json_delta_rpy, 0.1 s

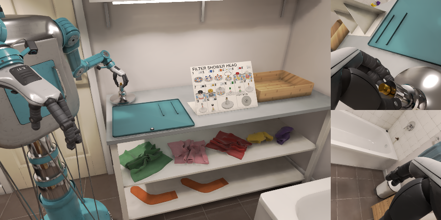R 524 -217 1229, 0 0 -100, 100 0 0, 96, tips 15 -12 123, 21 106 124, 4 106 125. L -62 667 914, 1 0 -100, -96 -28 -1, 26, tips 16 -27 124, 24 -68 125, 6 -67 125. Base. Camera 898 -427 1465, -43 77 -47, 88 48 -3

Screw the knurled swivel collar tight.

{"left": {"grip": 0.28, "thumb": {"thumb_x": 0.0, "thumb_y": 4.2, "thumb_z": 1.0}, "index": {"index_x": 0.6, "index_y": -2.2, "index_z": 0.6}, "middle": {"middle_x": 0.0, "middle_y": -2.7, "middle_z": 0.5}}}
